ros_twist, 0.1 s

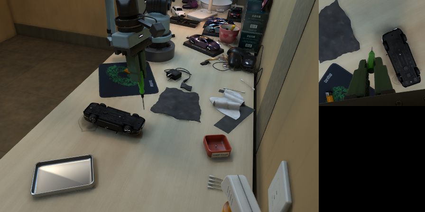R 358 -244 142, 12 9 -99, 51 -86 -1, 14. Camera 901 -485 484, -70 40 -60, 47 88 4

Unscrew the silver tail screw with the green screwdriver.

twist: {linear: {x: -0.069, y: -0.168, z: 0.079}, angular: {x: 0.39, y: 0.14, z: -1.67}}
gripper: {position: 0.005}
